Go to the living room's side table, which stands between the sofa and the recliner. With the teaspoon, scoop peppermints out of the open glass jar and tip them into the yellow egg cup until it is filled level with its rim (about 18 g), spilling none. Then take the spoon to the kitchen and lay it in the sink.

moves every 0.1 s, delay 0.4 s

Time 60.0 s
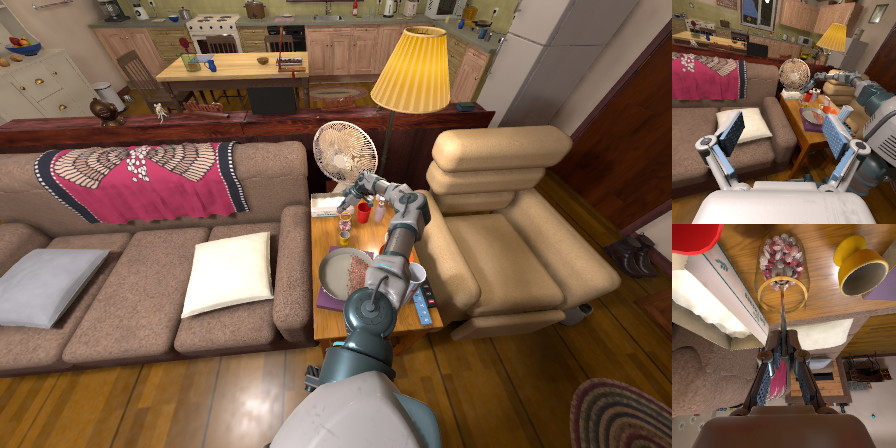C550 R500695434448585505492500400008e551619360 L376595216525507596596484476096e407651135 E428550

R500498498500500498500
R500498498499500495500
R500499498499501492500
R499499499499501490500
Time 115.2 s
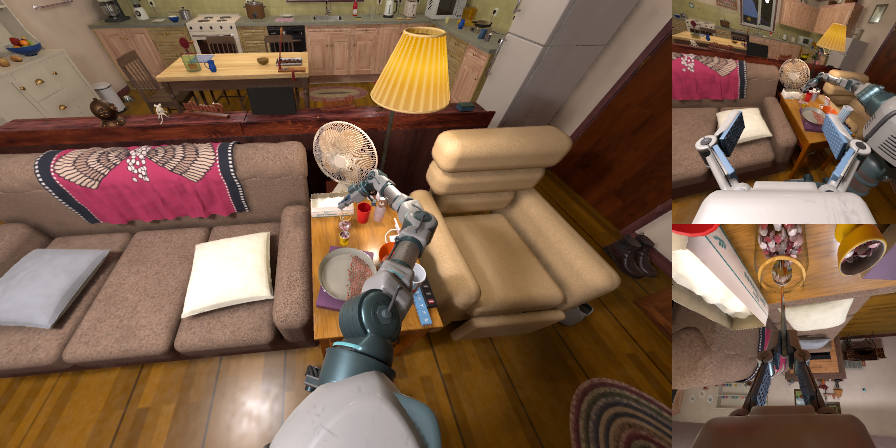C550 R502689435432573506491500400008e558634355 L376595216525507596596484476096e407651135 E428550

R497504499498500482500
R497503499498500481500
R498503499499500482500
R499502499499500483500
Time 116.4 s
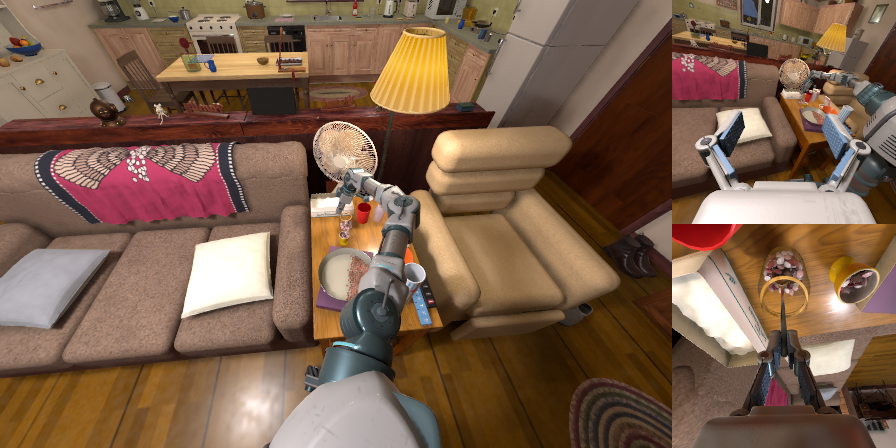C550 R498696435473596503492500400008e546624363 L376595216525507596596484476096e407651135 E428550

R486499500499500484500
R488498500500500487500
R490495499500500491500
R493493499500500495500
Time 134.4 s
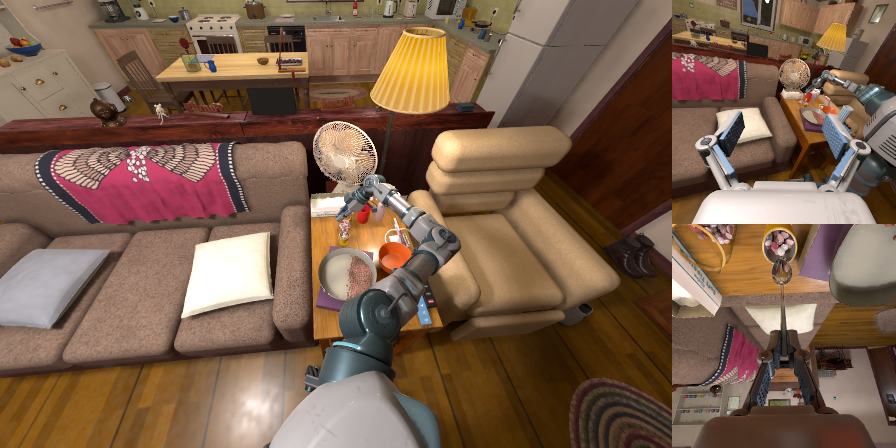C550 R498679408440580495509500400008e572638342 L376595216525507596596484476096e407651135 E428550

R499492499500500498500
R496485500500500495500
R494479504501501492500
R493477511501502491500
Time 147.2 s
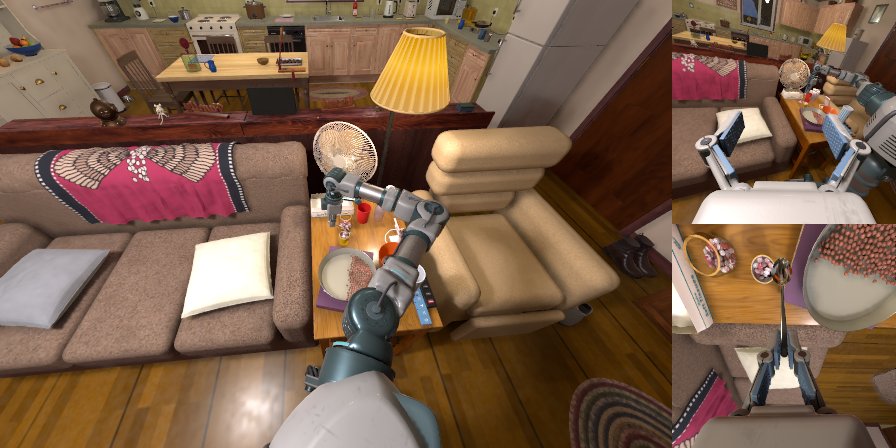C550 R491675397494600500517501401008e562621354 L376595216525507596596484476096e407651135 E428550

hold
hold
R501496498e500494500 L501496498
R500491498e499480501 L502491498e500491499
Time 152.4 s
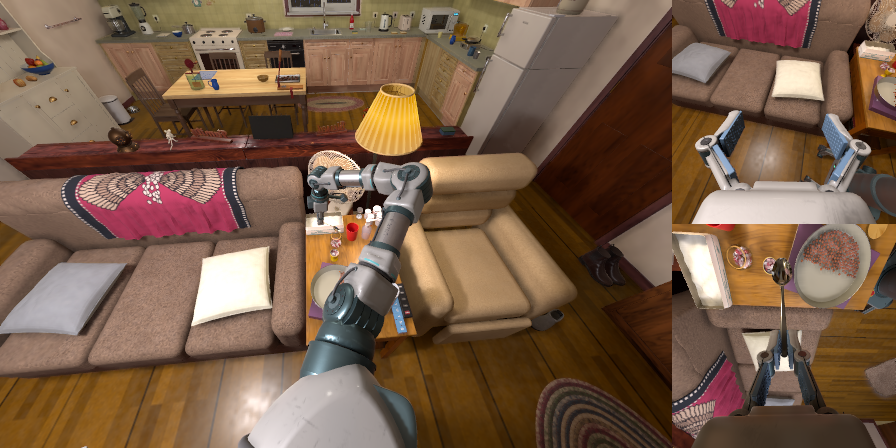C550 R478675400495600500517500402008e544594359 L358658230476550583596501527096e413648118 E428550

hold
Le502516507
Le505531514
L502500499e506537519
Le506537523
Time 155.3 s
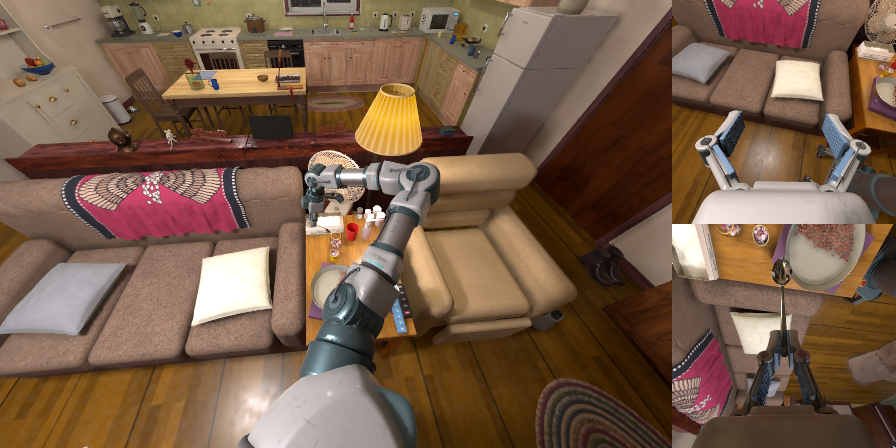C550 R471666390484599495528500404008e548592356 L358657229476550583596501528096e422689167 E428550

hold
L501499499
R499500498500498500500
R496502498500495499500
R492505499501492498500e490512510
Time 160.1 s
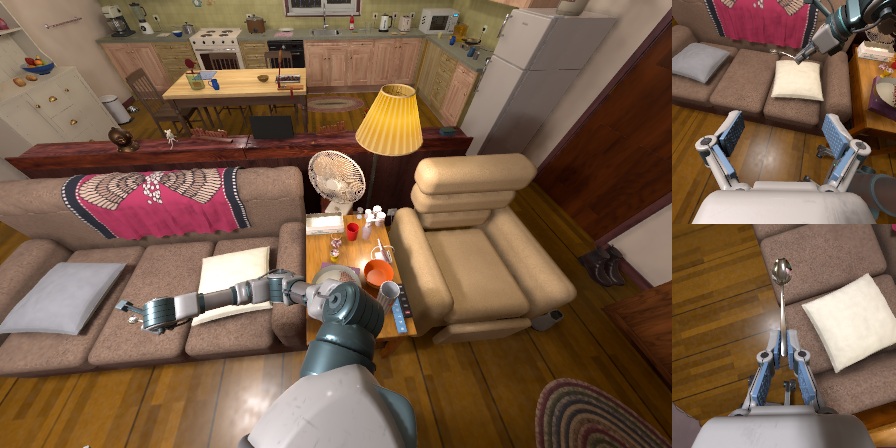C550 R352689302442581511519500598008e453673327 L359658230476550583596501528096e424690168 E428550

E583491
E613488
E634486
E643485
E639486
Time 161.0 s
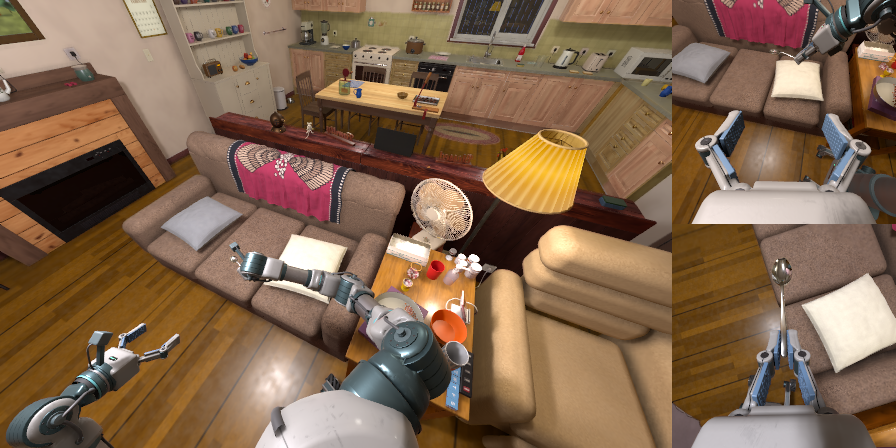C546 R419690370458581542571500570008e516674332 L384659306528550582595501468096e402691219 E463546

hold
hold
hold
hold
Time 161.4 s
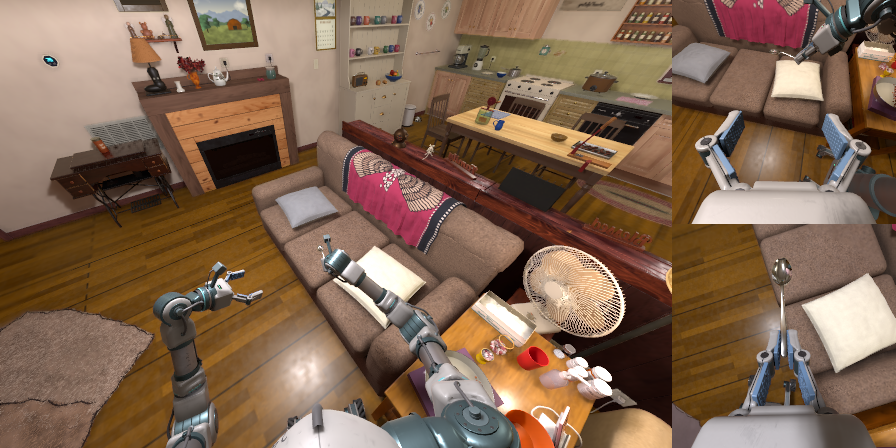C544 R490691388481581556595500531008e560675312 L430660347561550561570501429096e407692261 E489544

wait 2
B500506501
B501519504
B503535507
B504548509
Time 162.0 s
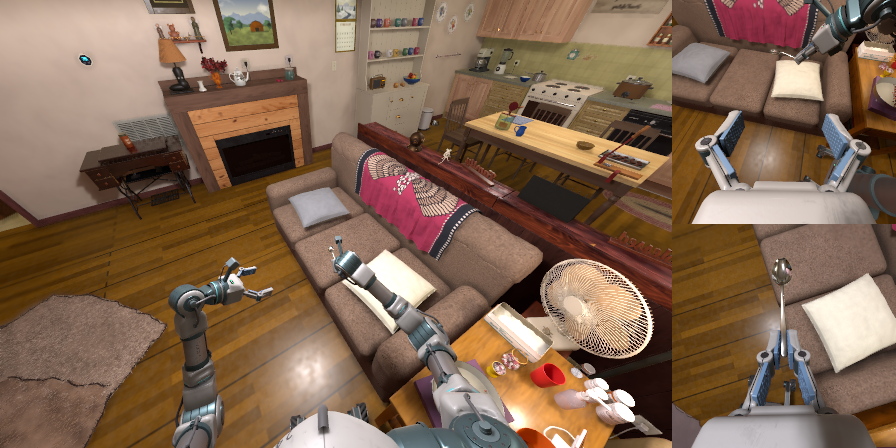C544 R497692388484581557596500527008e563675309 L435660349564550559568501426096e409692264 E491544

B504555510
B503556511
B503550510
B503538508
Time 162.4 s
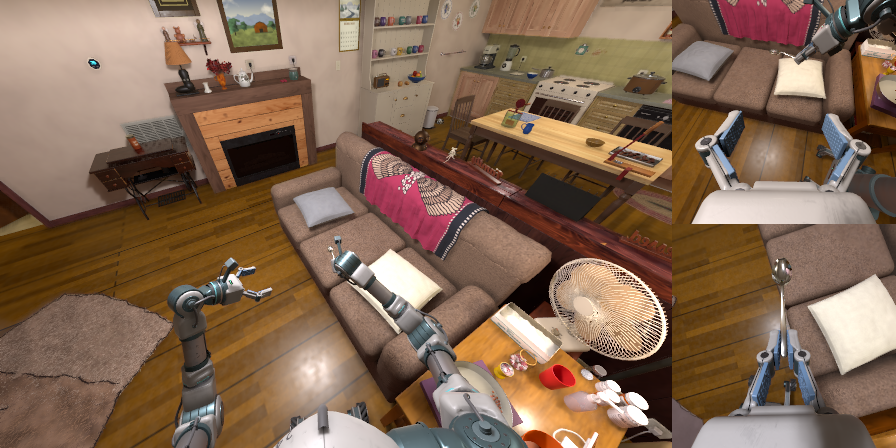C544 R492692388482580557596502527008e558675308 L431659349563551559568502426096e404692264 E491544

B502523505
B501507503
B505500503
B513502506
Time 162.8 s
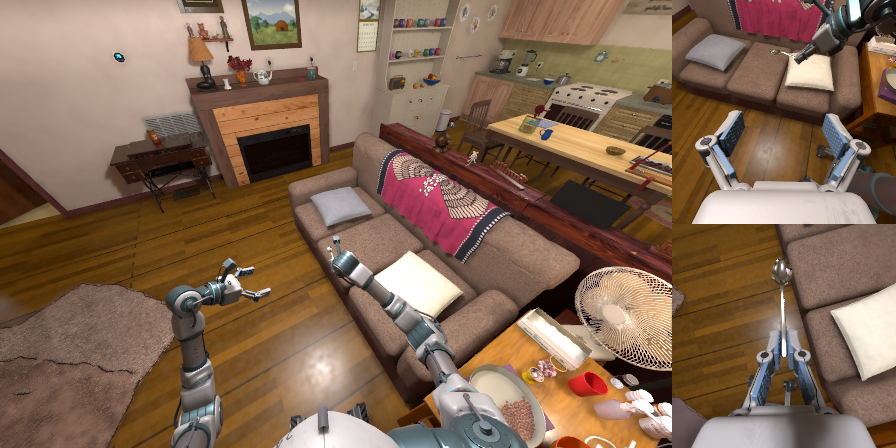C544 R497691388485581557596499527008e568675310 L435661349564549559568500426096e414692264 E491544

B523507511
B532512515
B540516519
B546518522
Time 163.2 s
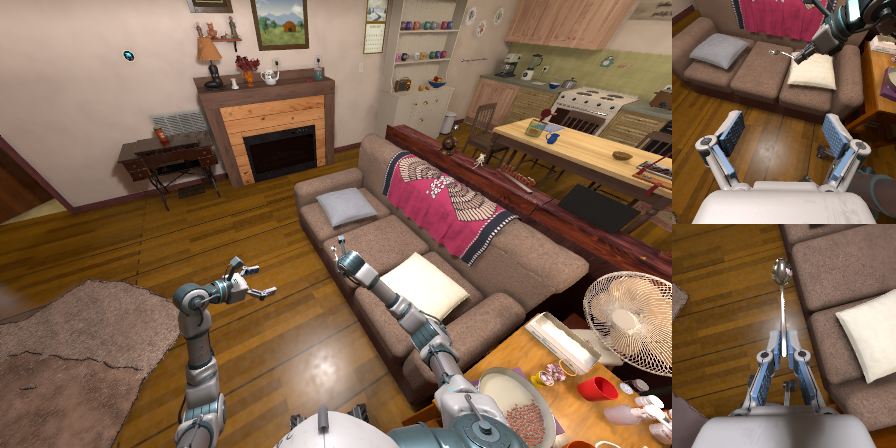C543 R500691389484580557596500527008e569675309 L439660350564550559567501426096e413692266 E491544

B553519524
B558519527
B562519529
B564519530
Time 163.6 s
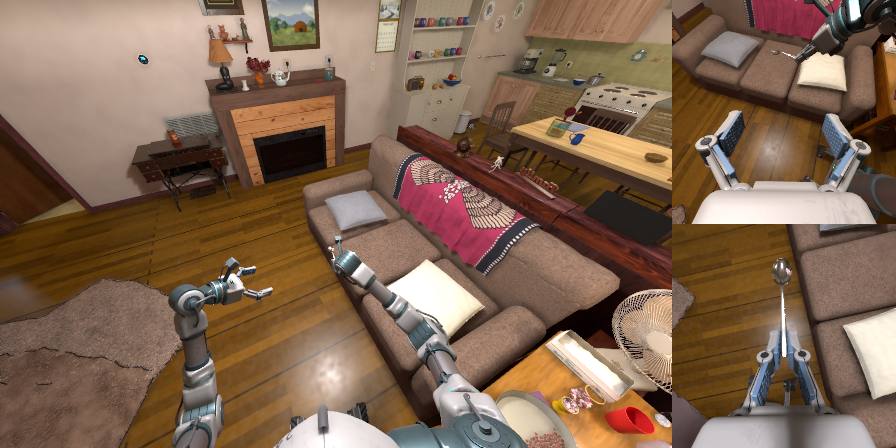C544 R495692388483581557596501527008e562675306 L433660349563550559568501426096e407692262 E491544

L502498500 B565520531
B565521531
B563521530
B561521529
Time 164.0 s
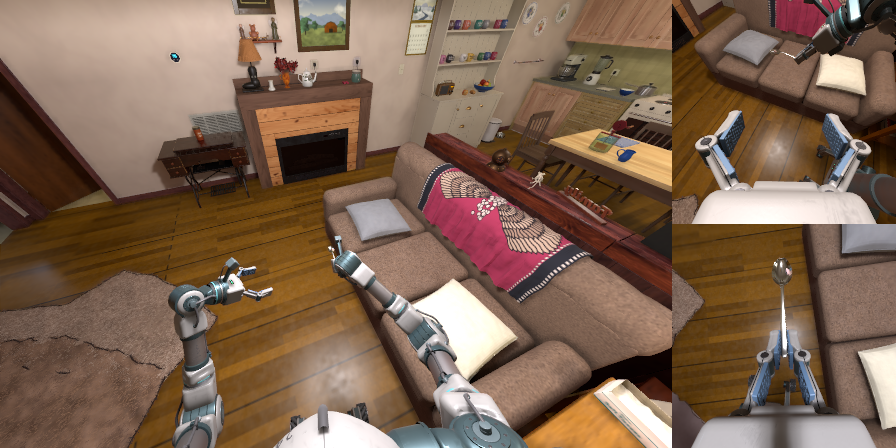C544 R496692388484581557596500527008e565675305 L435660349564550559568501426096e411692262 E491544

B557520527
B553518525
B547515522
B539512519
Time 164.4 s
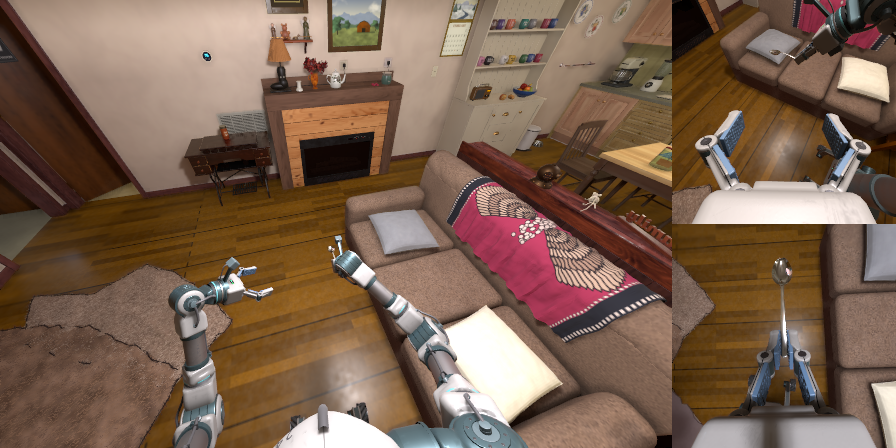C544 R496692388484581557596501527008e565675304 L435660349563550559568501426096e410692261 E491544

B531509515
B523507511
B514504507
L503497498500500500500
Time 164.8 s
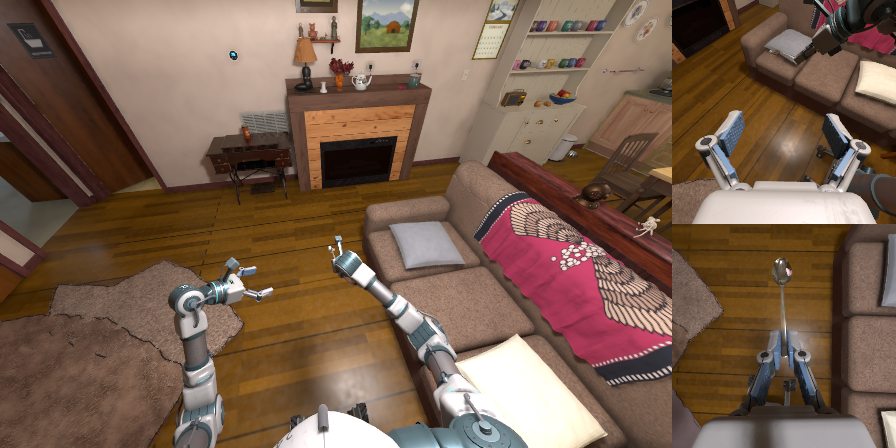C544 R497692387484581557596500527008e566675305 L435660349564550559568500426096e411692262 E491544

B502500500
B504500499
B509500500
B512501500
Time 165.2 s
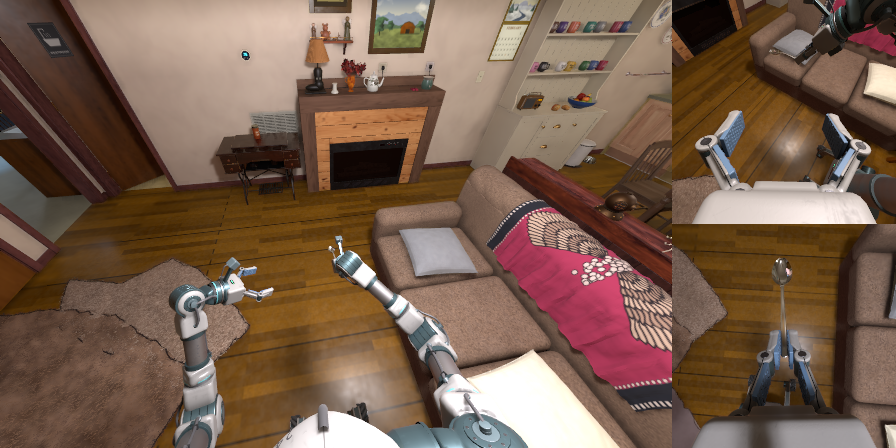C544 R497692387484581557596500527008e565675307 L436660349564550559568500426096e410692263 E491544

B516501500
B519501499
B523500500
B525500500
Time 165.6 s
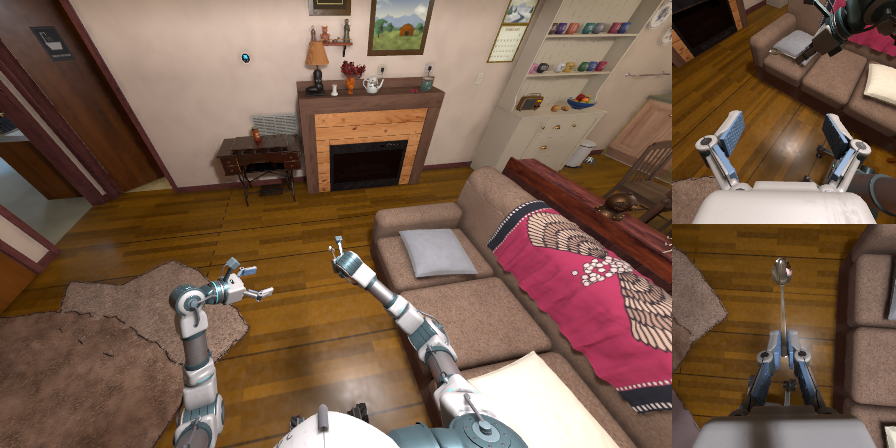C543 R496691389484580557596500527008e563675309 L435660350564550559568501426096e409692265 E491544

L501499499 B529500500
B532500499
B535500499
B538500500
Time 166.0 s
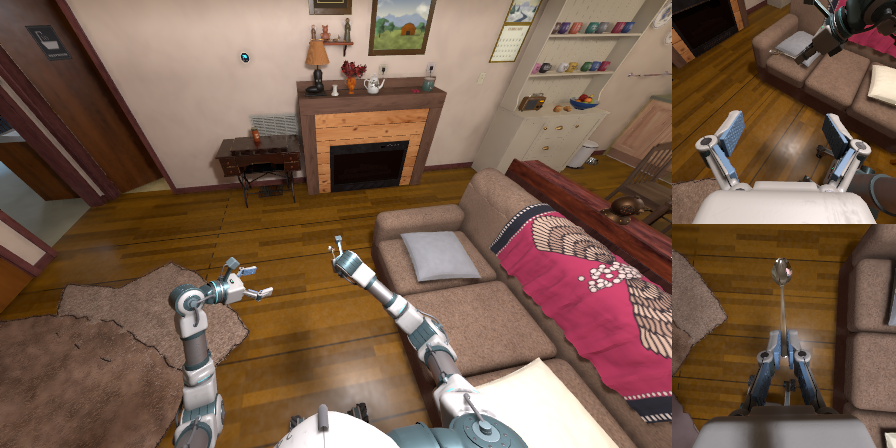C544 R497691388484581557596500527008e564675308 L435660350564550559568500426096e409692264 E491544

B541500500
B544500499
B546500499
B550500500
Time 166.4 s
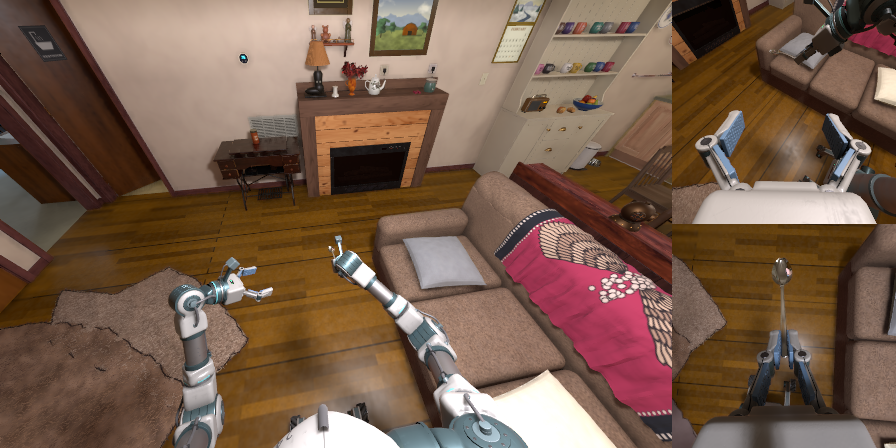C544 R496692388484581557596500527008e564675307 L435660349564550559568500426096e409692262 E491544

B552500500
B555501499
B556501499
B559500499
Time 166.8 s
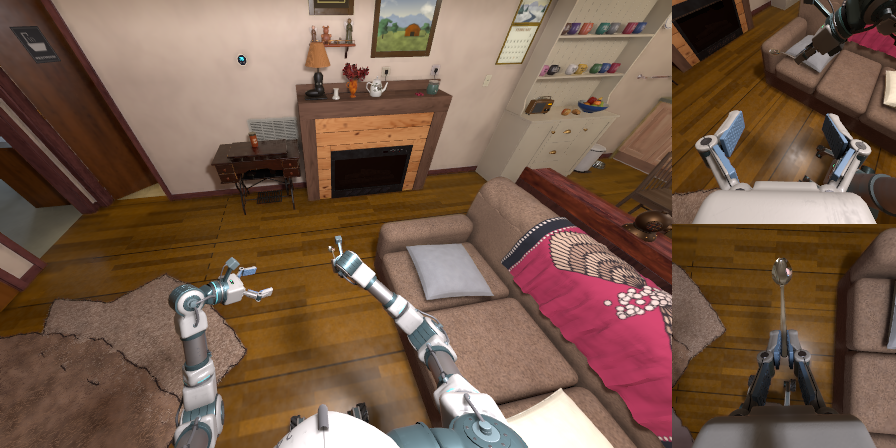C544 R496692388484581557596500527008e564675307 L435660349564550559568500426096e409692262 E491544

B562500500
B563501500
B565501499
B567500499
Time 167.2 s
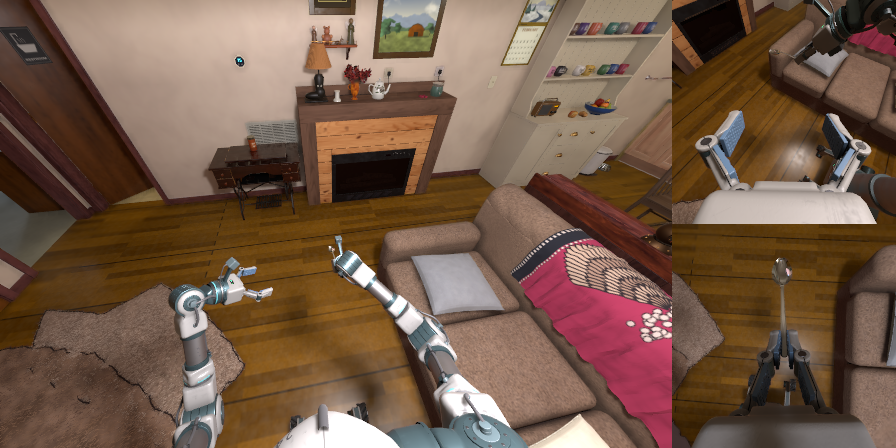C544 R496691388484581557596500527008e564675306 L435660349564550559568500426096e409692261 E491544

B568500499
B570500499
B572501499
B573501500
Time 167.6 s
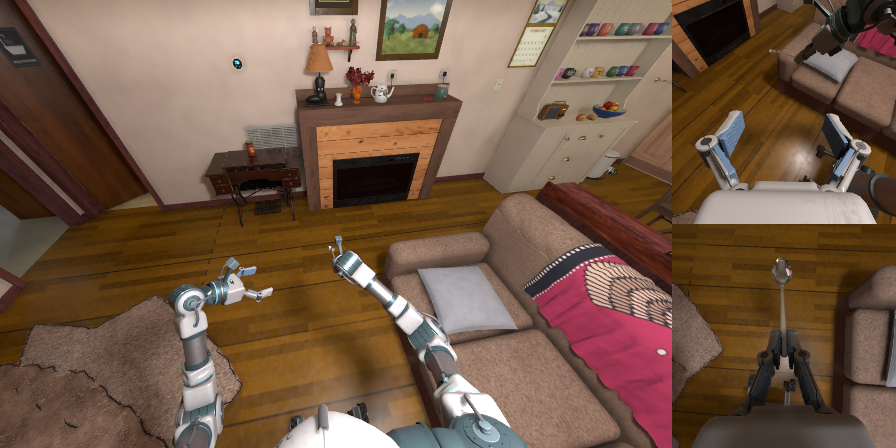C544 R496692388484581557596500527008e564675306 L435660349564550559568500426096e409692261 E491544

B574500499
B574500499
B575501499
B575501499
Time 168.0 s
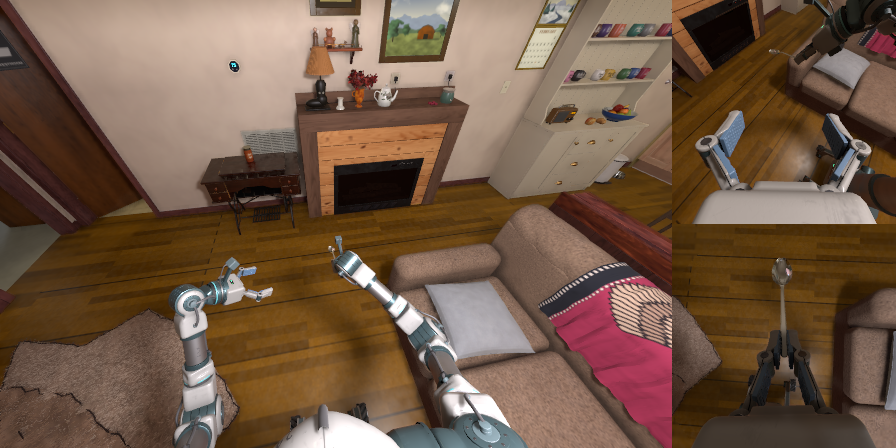C544 R496692388484581557596500527008e564675305 L435660349564550559568500426096e409692260 E491544

B577500499
B576500500
B576500500
B576501499
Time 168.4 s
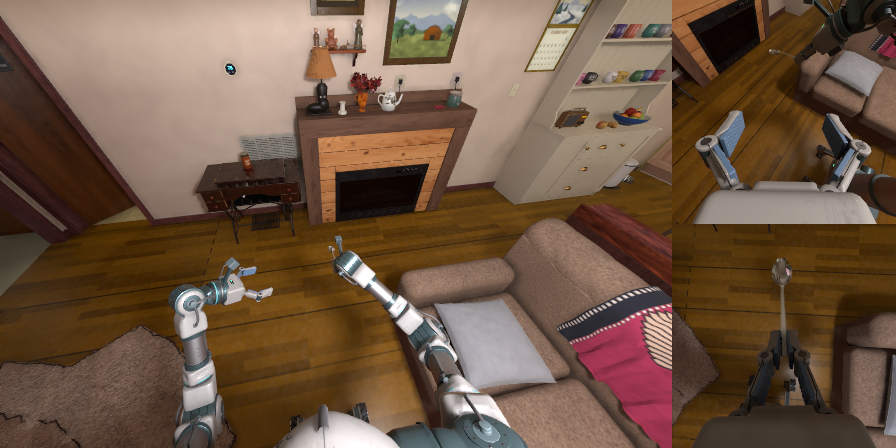C544 R496692388484581557596500527008e564675305 L435660349564550559568500426096e409692260 E491544

B576501499
B576500499
B575500499
B575500499
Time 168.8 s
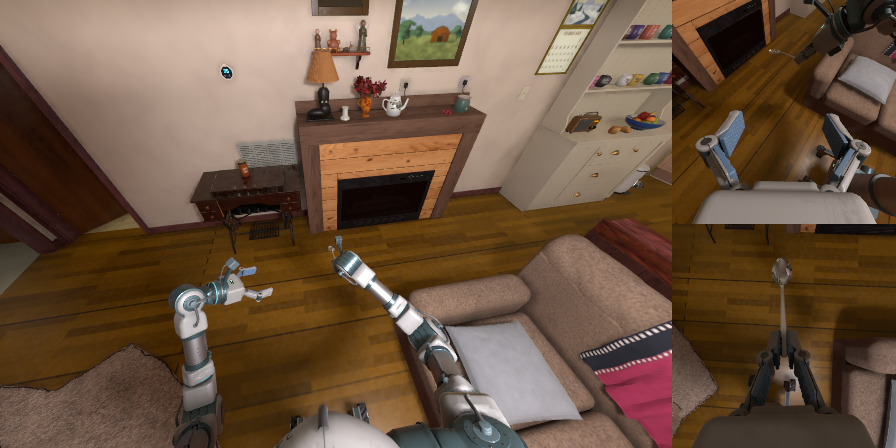C544 R497692388484581557596500527008e564675305 L435660349564550559568500426096e409692260 E491544

B574501499
B573501499
B572501499
B570500499
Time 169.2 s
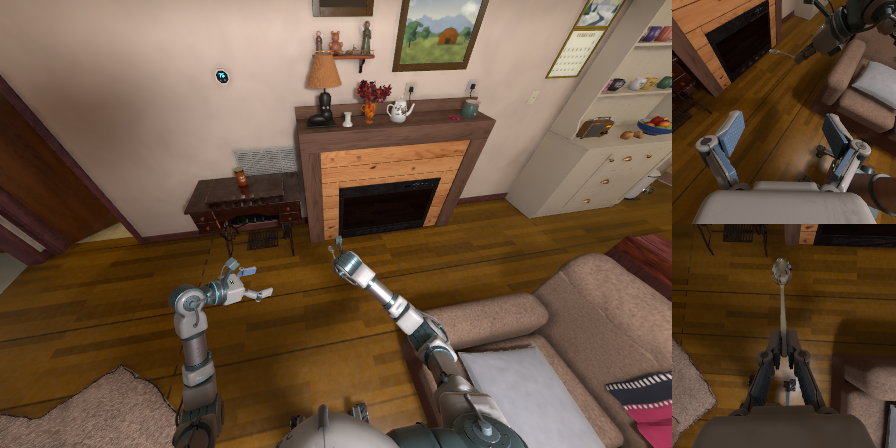C544 R497692388484581557596500527008e564675305 L435660349564550559568500426096e410692260 E491544

B570500500
B568500500
B565500499
B563501499
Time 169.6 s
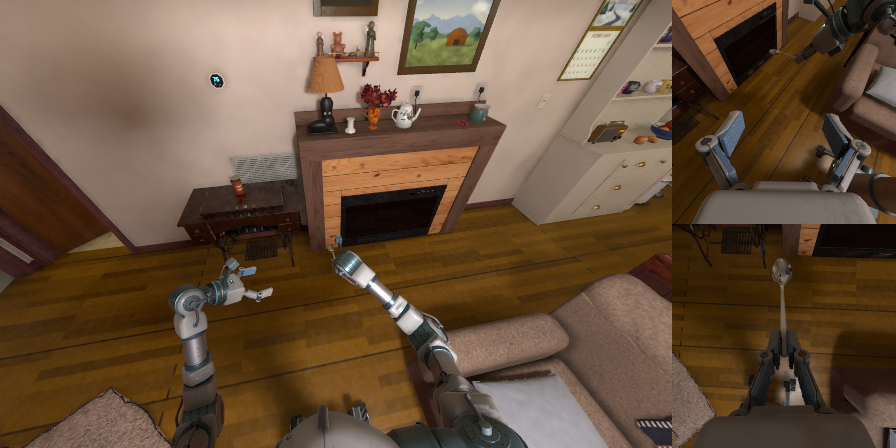C544 R497692388484581557596500527008e564675305 L435660349564550559568500426096e409692260 E491544

B562501499
B560500499
B558500499
B555500500
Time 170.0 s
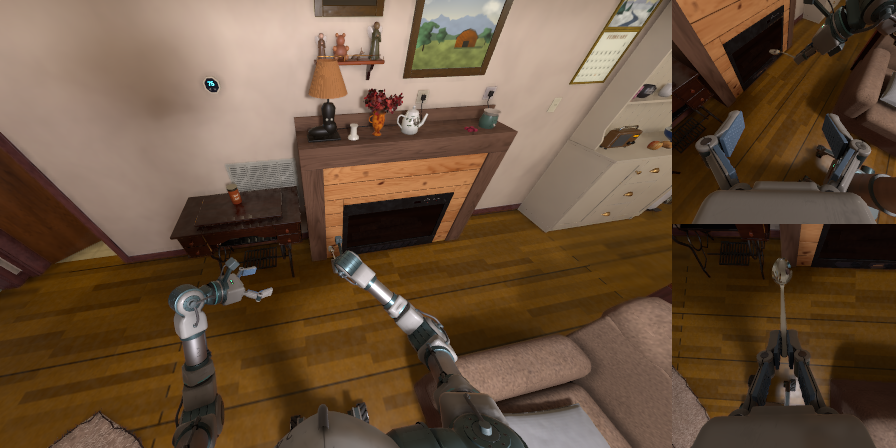C544 R497692388484581557596500527008e564675305 L435660349564550559568500426096e409692260 E491544

B553500500
B550500500
B547501499
B545501499
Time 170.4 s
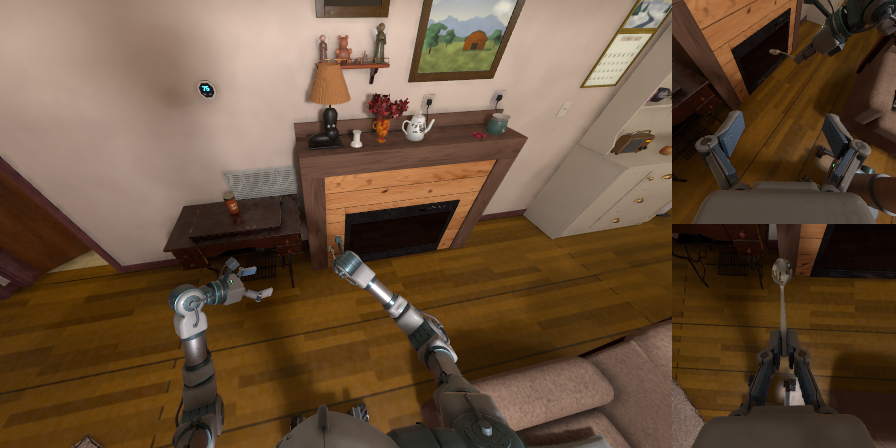C544 R497692388484581557596500527008e564675305 L435660349564550559568500426096e409692261 E491544

B542500499
B539500500
B536500500
B533500500
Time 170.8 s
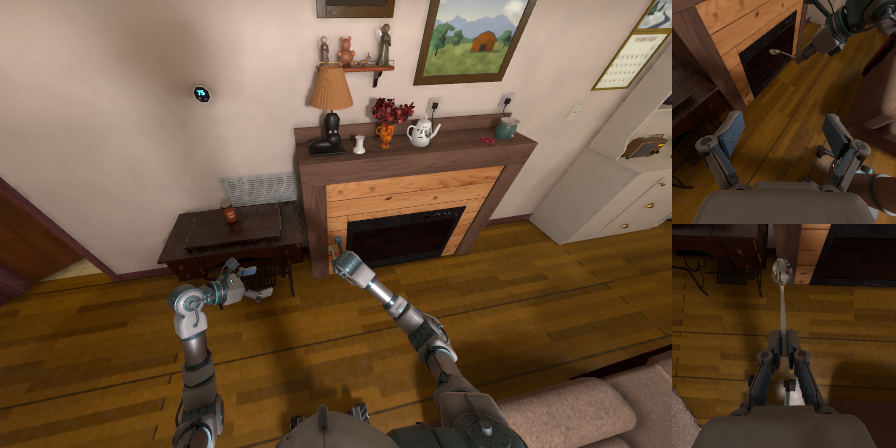C544 R496692388484581557596500527008e564675306 L435660349564550559568500426096e409692261 E491544

B530500500
B526501500
B523501499
B520500499
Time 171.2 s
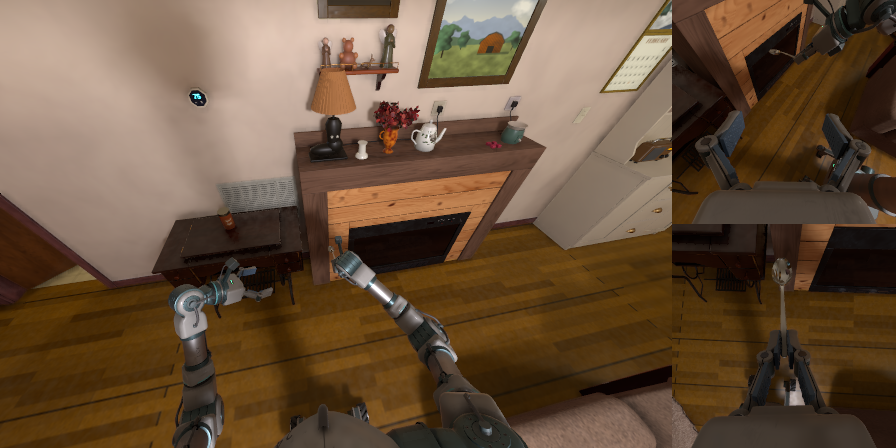C544 R497692388484581557596500527008e564675307 L435660349564550559568500426096e409692262 E491544

B516500500
B513500500
B510500500
B506500500
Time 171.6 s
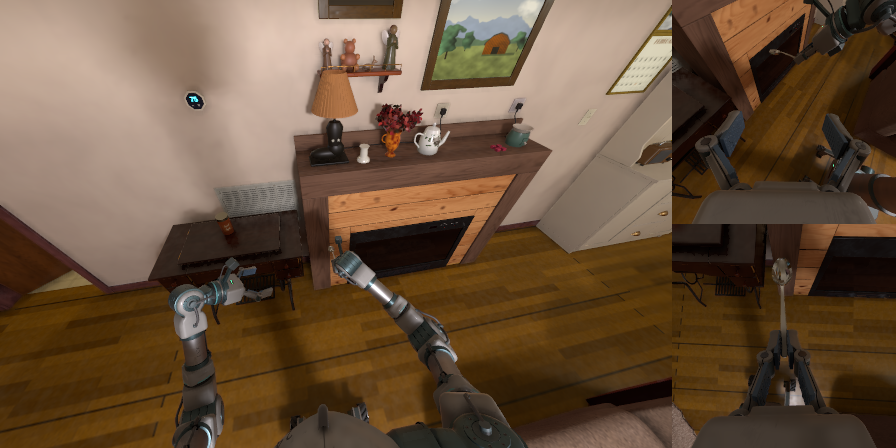C544 R497692388484581557596500527008e564675307 L435660349564550559568500426096e409692263 E491544

hold
B503500497
B507500492
B513500486
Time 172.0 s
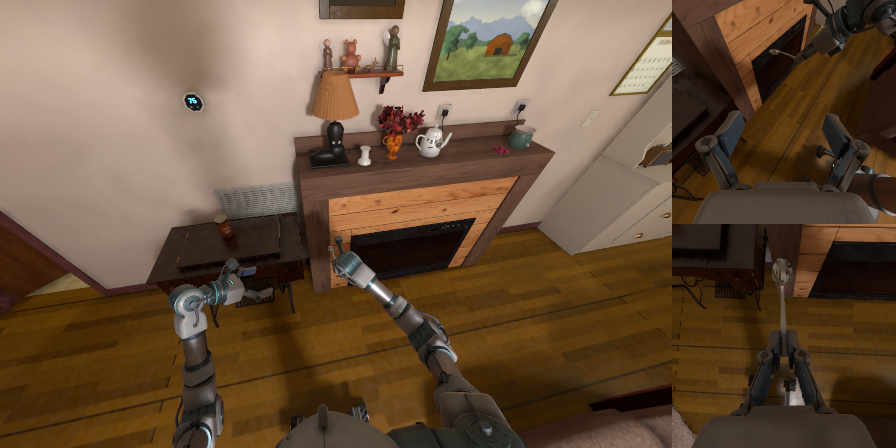C544 R497692388484581557596500527008e564675308 L435660349564550559568500426096e409692263 E491544

B519500479
B525500473
B530500466
B536499460
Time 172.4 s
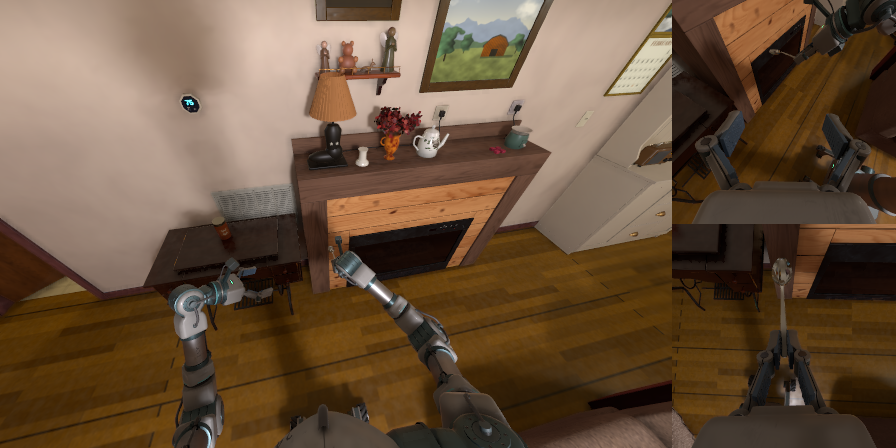C543 R497691389484580557596500527008e563675310 L435660350564550559568500426096e409692264 E491544

B542499454
B546499449
B551499443
B555498439
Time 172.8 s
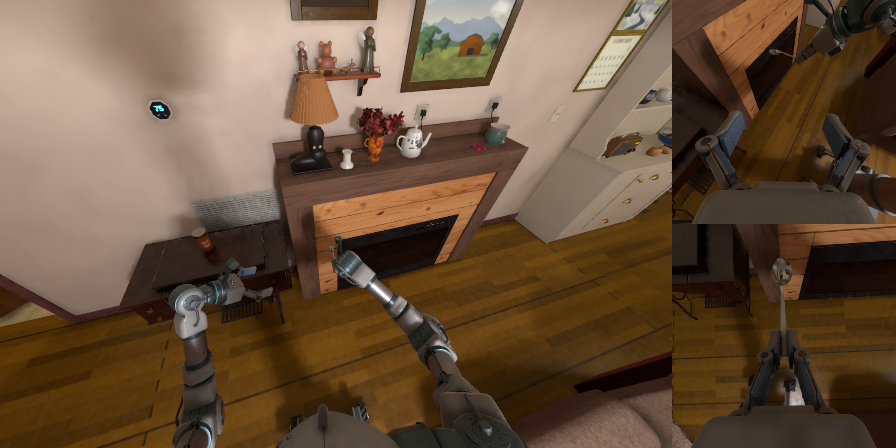C544 R497691389484581557596500527008e563675309 L435660350564550559568500426096e409692262 E491544

B558498435
B561498432
B565497428
B568497425
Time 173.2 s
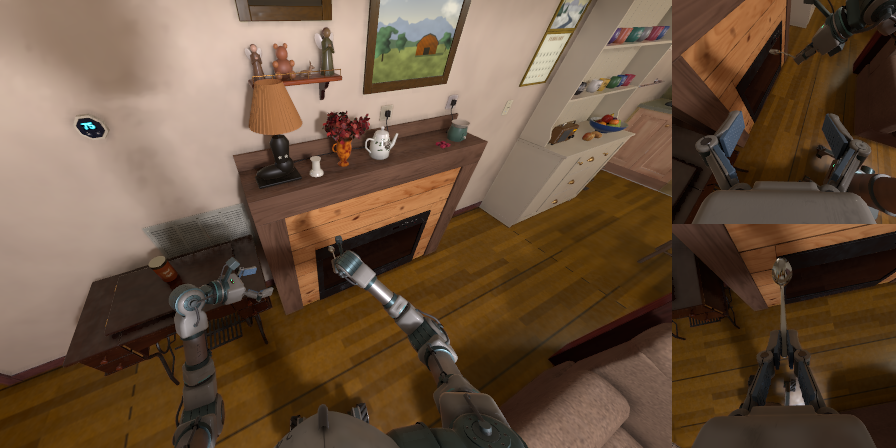C544 R497691389484581557596500527008e563675308 L436660350564550559568500426096e409692260 E491544

B570496422
B571496421
B572496420
B574497418
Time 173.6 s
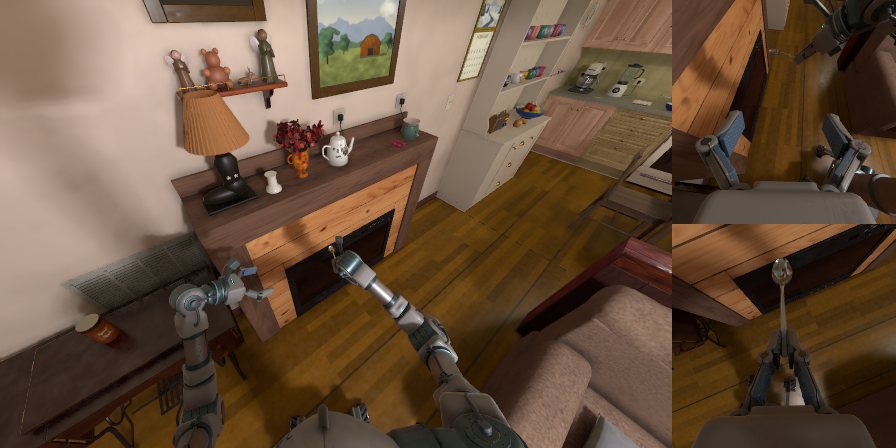C544 R498691389484581557596500527008e564675308 L436660350564550559568500426096e410692259 E491544

B573496419
B573496419
B572496419
B571497421
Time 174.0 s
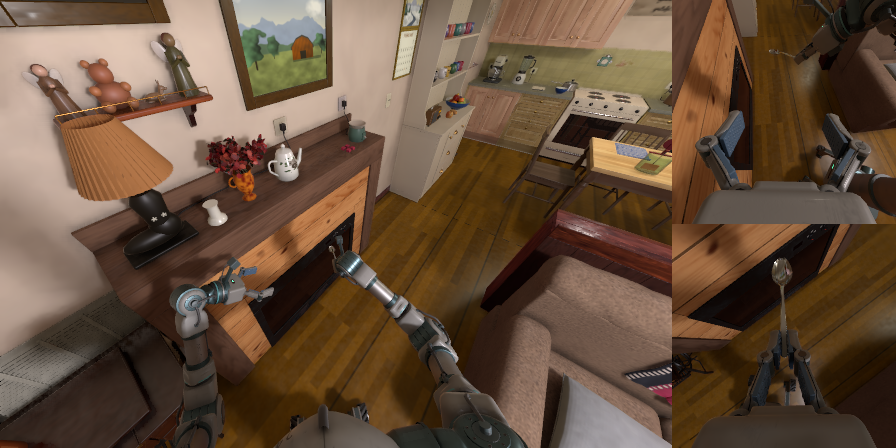C544 R498691388484581557596500527008e564675307 L436660349564550559568500426096e410692258 E491544

B570497422
B567497425
B564497428
R502497498501500500500 B562497431
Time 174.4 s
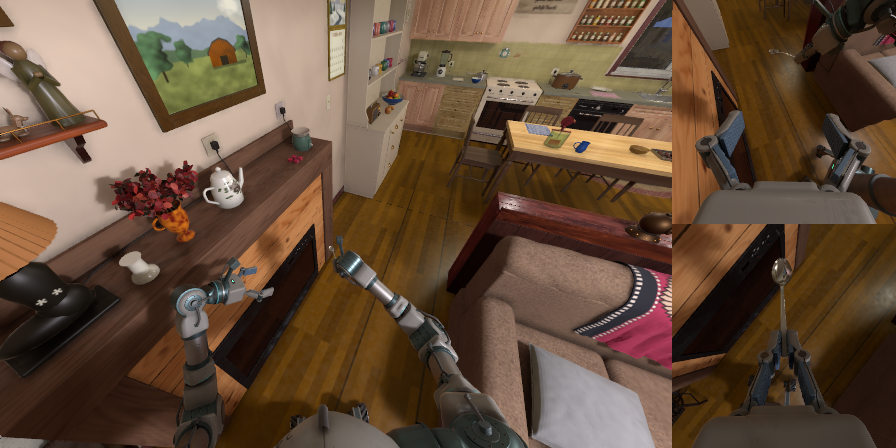C544 R498692388484581557596500527008e564675307 L437660349564550558567500426096e411692258 E491544

B559498435
B554498440
B550498444
R501498497 B546499449
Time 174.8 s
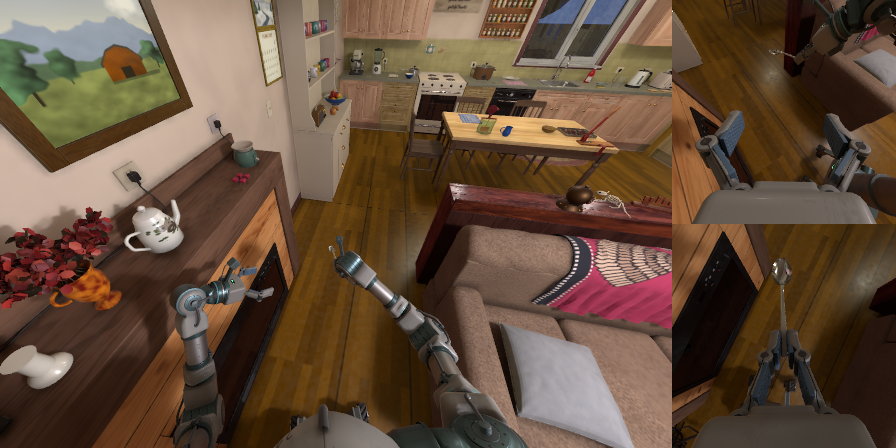C544 R498692388484581557596500527008e564675307 L436660349564550558567500426096e410692259 E491544

B541499454
B535499460
B531500466
B525500473
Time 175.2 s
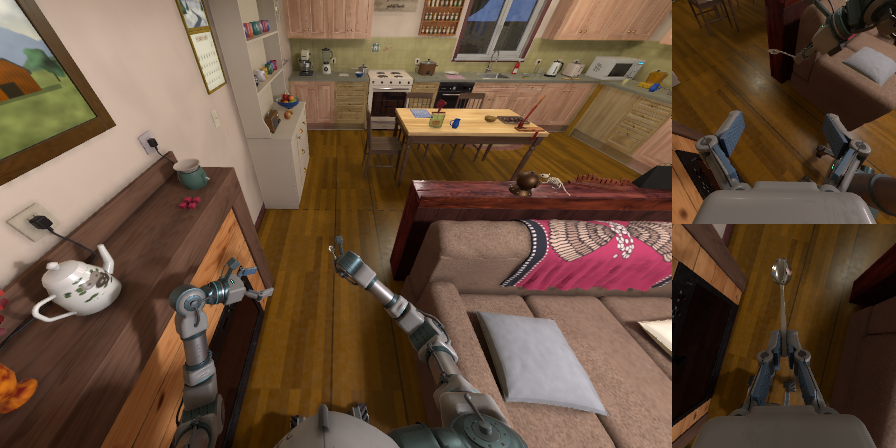C544 R497692388484580557596500527008e564675307 L436660349564550558567500426096e410692260 E491544

B519500479
B513500485
B507500491
hold
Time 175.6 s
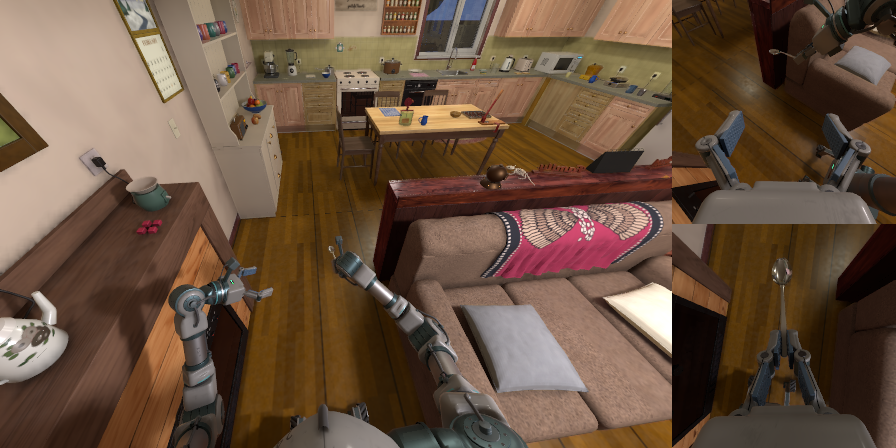C544 R497692388484580557596500527008e563675307 L435660349564550559568500426096e409692261 E491544

hold
hold
hold
hold
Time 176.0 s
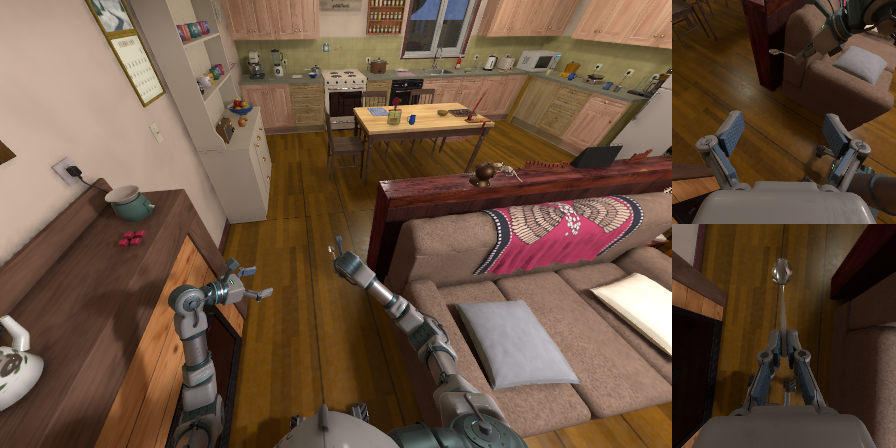C544 R497692387484580557596500527008e564675308 L435660349564550559568500426096e409692263 E491544

hold
hold
hold
hold
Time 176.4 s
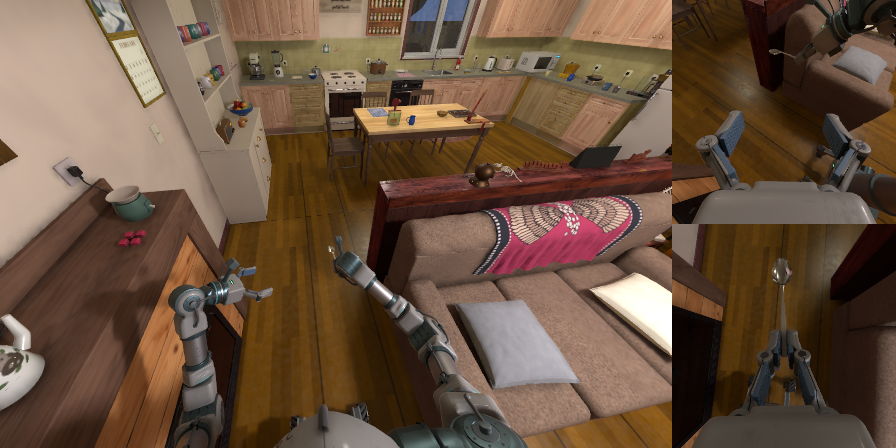C544 R497692388484580557596500527008e564675309 L435660349564550559568500426096e409692264 E491544

B503500500
B508500500
B512500500
B516500500
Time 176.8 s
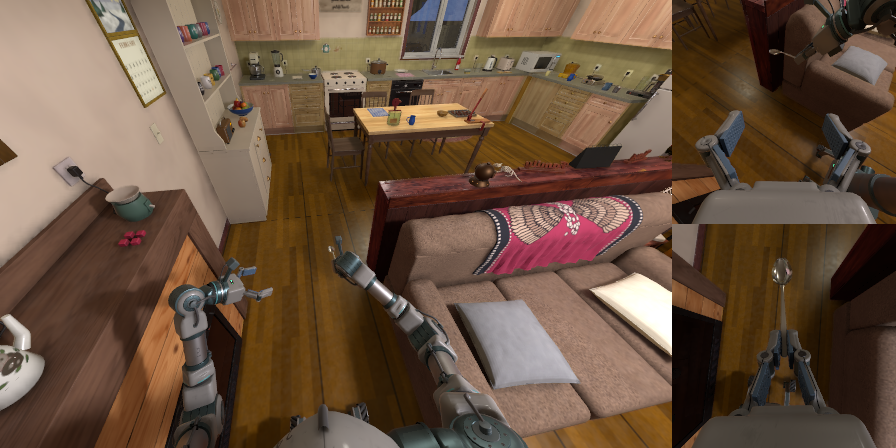C544 R496692388484580557596500527008e563675309 L435660349564550559568500426096e409692264 E491544

B520499501
B524499501
B528499501
B532500500
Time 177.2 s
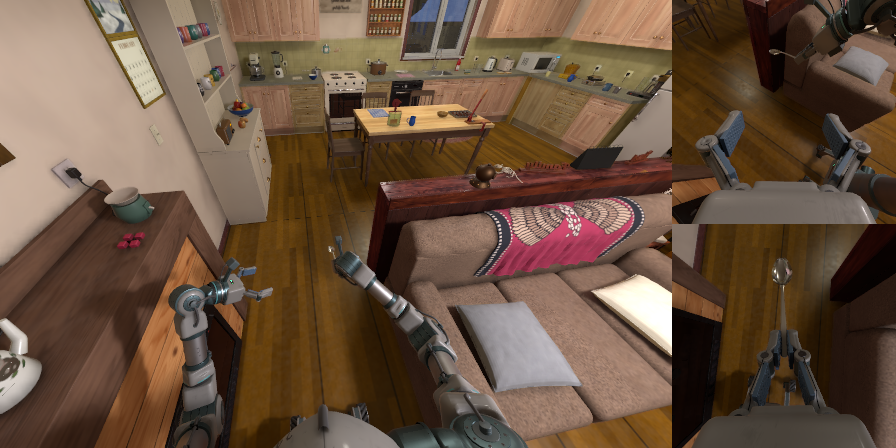C544 R497692388484580557596500527008e564675308 L435660349564550559568500426096e409692264 E491544

B535500500
B539499501
B543499501
B546499501
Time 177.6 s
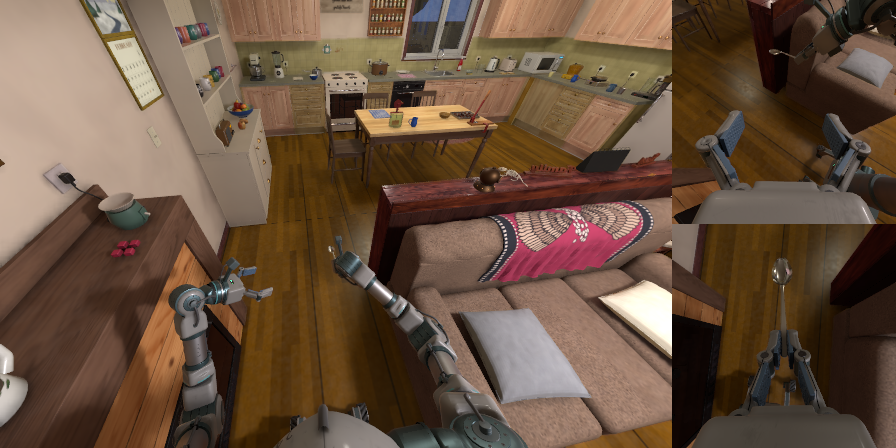C544 R496691388484580557596500527008e564675308 L435660349564550559568500426096e409692263 E491544

B549499501
B552499501
B555499501
B558499501
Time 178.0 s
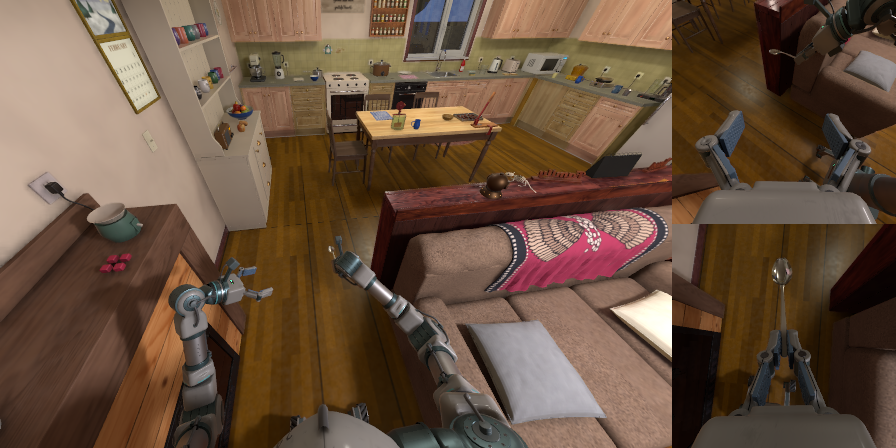C544 R496691388484580557596500527008e564675307 L435660349564550559568500426096e409692262 E491544

B560499501
B562499501
B565499502
B568499502
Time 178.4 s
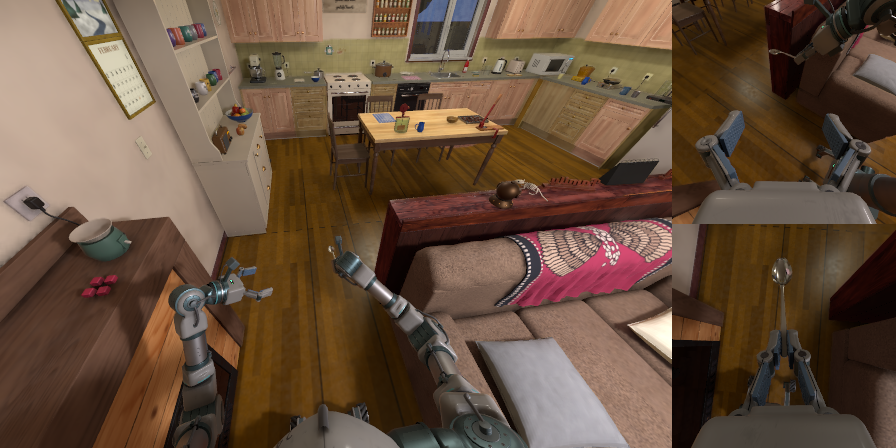C544 R496691388484580557596500527008e564675306 L435660349564550559568500426096e409692262 E491544

B570499501
B571499501
B571499501
B572499502
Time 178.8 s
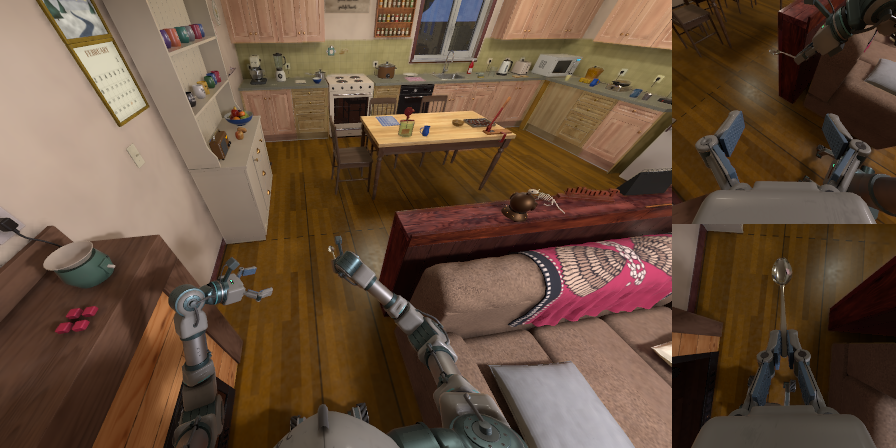C544 R496691388484580557596500527008e564675306 L435660349564550559568500426096e409692261 E491544

B574498502
B575498501
B576499501
B576499502
